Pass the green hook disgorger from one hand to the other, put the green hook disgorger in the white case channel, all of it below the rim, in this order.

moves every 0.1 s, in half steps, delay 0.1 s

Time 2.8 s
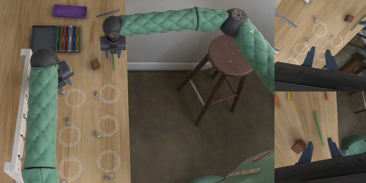C563 R494819454500600500600500509042e621758462 L450779392516598513583479551030e462739261

R504500498502500501478
R505512494
R507524488
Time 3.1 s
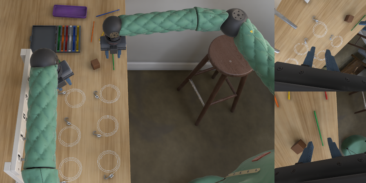C563 R494819454500600500600500509038e621758462 L450779392516598513583479551030e462739261

R506536485
R505540484
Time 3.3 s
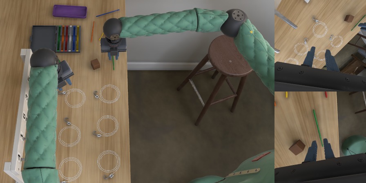C563 R494822453500600500600500509020e621760462 L450779392516598513583479551030e462739261

R504536488
R504528495e486520492
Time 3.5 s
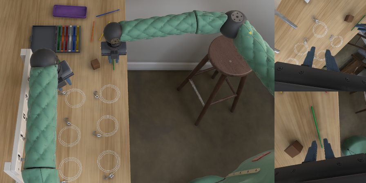C563 R494827451500600500600500509020e621762462 L450779392516598513583479551030e462739261

R503518500
R503508500
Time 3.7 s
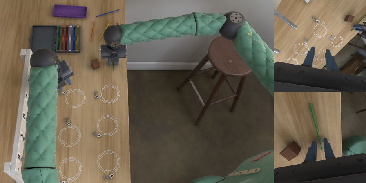C563 R495830450500600500600500509020e621764462 L450779393516598513583479551030e462739261

hold
R503498500499500502480
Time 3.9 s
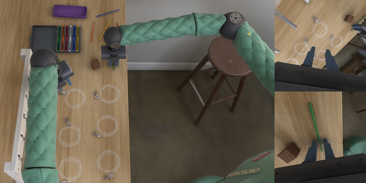C563 R495832450500600500600500509020e621764462 L450779392516598513583479551030e462739261

hold
R503498500
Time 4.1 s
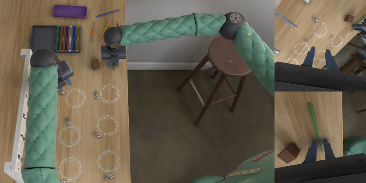C563 R495832450500600500600500509020e621764462 L450779392516598513583479551030e462739261

hold
hold
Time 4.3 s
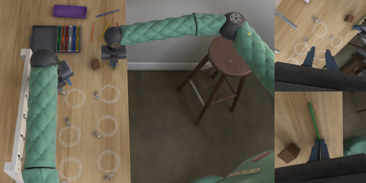C563 R495832450499600500600501509004e621764462 L450779392516598513583479551030e462739261

hold
R501476498500500507500 L511500523502504497500
R498452499499500514500 L522506548508508493500
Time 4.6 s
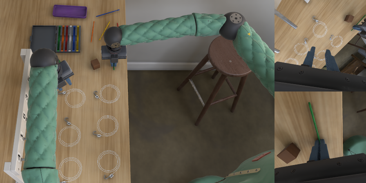C563 R495832450500600500600500509004e621764462 L450779392516598513583479551030e462739261

R496438502497500525500 L533510571510510490500
R492440501495500534500 L535512580512510487500e498518578
